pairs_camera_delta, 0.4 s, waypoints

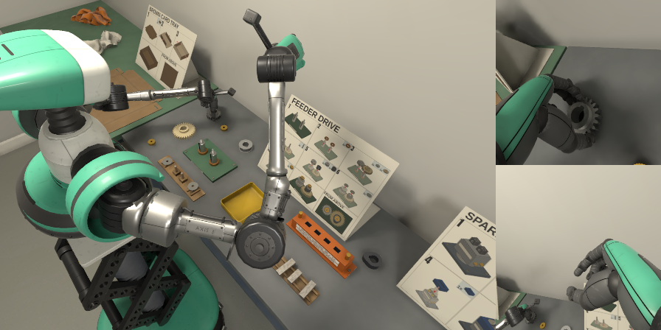R 57 -273 809, -36 -11 93, 78 -58 24, 10, tips 15 29 124, 15 64 125, 6 44 74, -10 41 66, -21 39 59. L -151 -229 1442, 2 67 74, 7 74 -67, 54, tips 15 -11 125, 25 -79 125, 4 -80 125, -10 -42 56, -22 -41 51. Base. Camera 938, 0 -67 -75

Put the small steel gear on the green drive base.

R: position x=+0 y=+0 z=+0 grip=-1 thumb thumb_x=+0 thumb_y=+0 thumb_z=+0 index index_x=+1 index_y=+0 index_z=+0 middle middle_x=+0 middle_y=+0 middle_z=+0 ring ring_x=+0 ring_y=+0 ring_z=+0 little little_x=+0 little_y=+0 little_z=-1 | L: position x=-2 y=-38 z=-61 rotation rx=+0.3 ry=+5.2 rz=+5.8 grip=-15 thumb thumb_x=+3 thumb_y=-34 thumb_z=-8 index index_x=-3 index_y=+19 index_z=-4 middle middle_x=+2 middle_y=+17 middle_z=-5 ring ring_x=+0 ring_y=+0 ring_z=+0 little little_x=+1 little_y=+1 little_z=+1 | base forward=+0 left=+0 turn_left=+0.0
